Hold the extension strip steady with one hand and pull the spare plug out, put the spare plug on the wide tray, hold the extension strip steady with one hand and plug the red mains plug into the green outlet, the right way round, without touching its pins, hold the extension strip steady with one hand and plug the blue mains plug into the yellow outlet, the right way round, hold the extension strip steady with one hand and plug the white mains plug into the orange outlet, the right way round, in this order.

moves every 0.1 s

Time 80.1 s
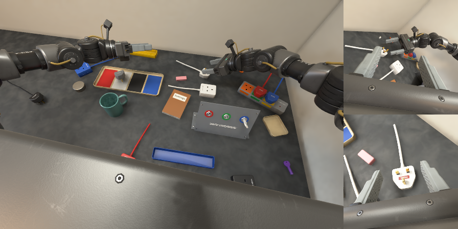C562 R546644393437562547560501580070e608576304 L480605382596512526529447420068e376572317

hold
hold
R498507502501500500500
R496514504
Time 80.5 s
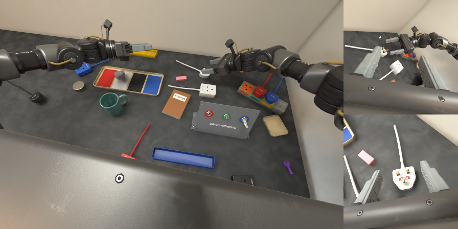C561 R546644394437561547560500580070e607576304 L480605382596512526529447420068e376572317

R494518504
R494516504
R495515504
R497513503
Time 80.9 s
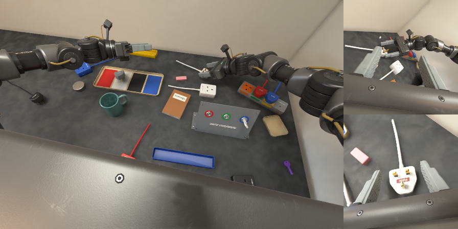C562 R543651395437561547560500580070e601581305 L480605382596512526529447420068e376572317

R498508501
hold
hold
R500500500500500499465
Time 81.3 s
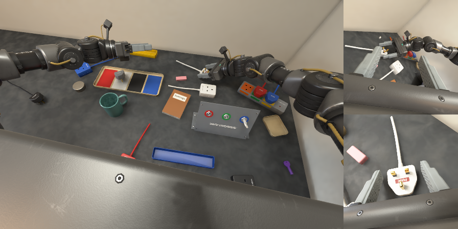C561 R543654396437561547560500580070e599582306 L480605382596512526529447420068e376572317

hold
hold
hold
hold
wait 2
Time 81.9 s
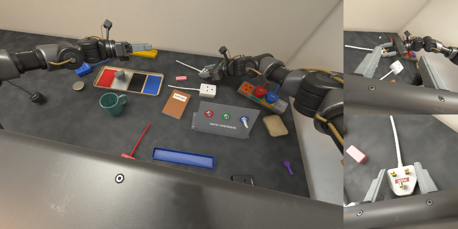C561 R543654396437562547560499580048e598582306 L480605382596512526529447420068e376572317

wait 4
R501500501
hold
R500500500
hold
R500499500 L500496498499499500500
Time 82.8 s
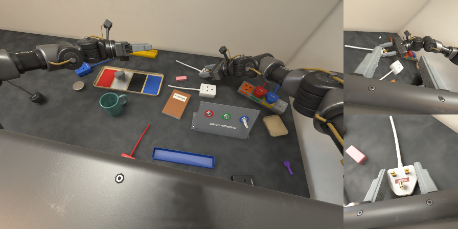C561 R543654396437562547560499580048e598582306 L480605382596512526529447420068e376572317

R500492500 L499479491498496496500
R500484499 L498461483496494492500
R499477498 L497452477494492490500
R497474498500501501500 L497452475493491489500e481489481
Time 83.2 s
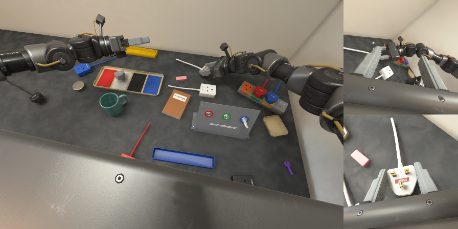C562 R543650396437562547560499580048e601579306 L480594378595506532530441425068e369569311

R490472497496502506500 L498457475493490488500e483491482
R484471496491502511500 L498463477493489488500e488495485
R478473495489502513500 L498469479492489487500e491499488
R475474495488503514500 L499474481493490487500
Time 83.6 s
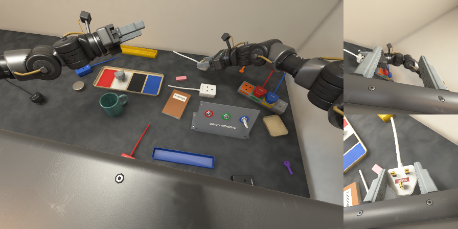C561 R537636394431558543562515577048e603574306 L479575366587494548529427438068e363566304

R475475494488503515500 L500479484493490487500
R476475494488503515500 L501482487493489487500
R476476494488503515500 L502487490493489487500
R476476494488504515500 L502492493493489487500
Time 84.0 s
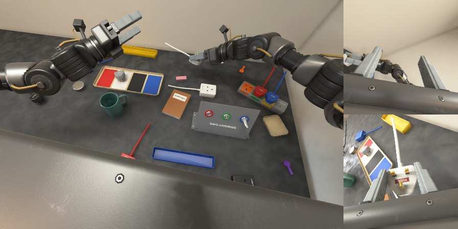C561 R526626392421549537559542569048e602574307 L479567361576484563523416451068e364571304

R475475494488504515500 L503497496493489487500
R475475495488503515500 L504502499493489488500
R476474495488503515500 L505507503492489487500
R477475495488503514500 L506511506492489487500
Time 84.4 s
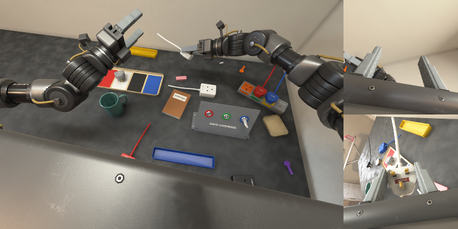C561 R517616390415539534552563558048e600577307 L480567360564480574515409462068e374585309

R477475494488503515500 L507517509493489487500
R477475495488503515500 L507521511493489488500e545549502
R476474495488503515500 L508528513493488488500e547547499
R476474495488504515500 L509534514493488488500e547550488
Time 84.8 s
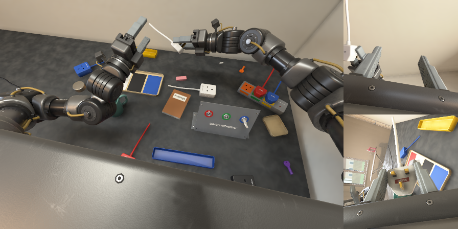C561 R505604388408524532537584540048e597581307 L483577365545479587500403476068e392606310

R477474495488504515500 L509542514493489488500e543550477
R477474495489503515500 L507544513494490489500e537544472
R477474495489503514500 L504529508497493493500e523528479
R478476496489503514500 L501512503e510512491
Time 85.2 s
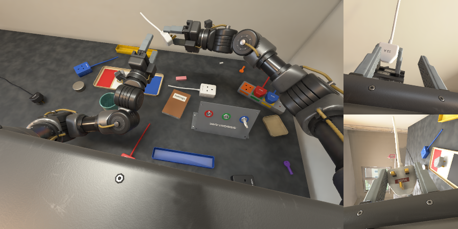C562 R495593386407510534519596523048e592587306 L486593370530481593488402484068e406623300

R486485497493502509500 Le502502499
hold
L501499500
hold
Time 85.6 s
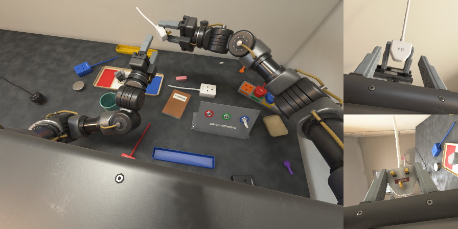C561 R492589385407505535511598516048e590589306 L486593370530481594488402484068e407623300

hold
hold
R499500499
L500499500
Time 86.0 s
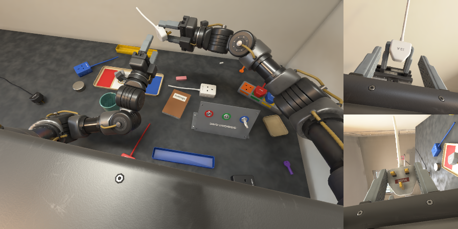C561 R492590385407505535511598516048e590589306 L486593370530481594488402484068e407623300

hold
hold
hold
L503498509
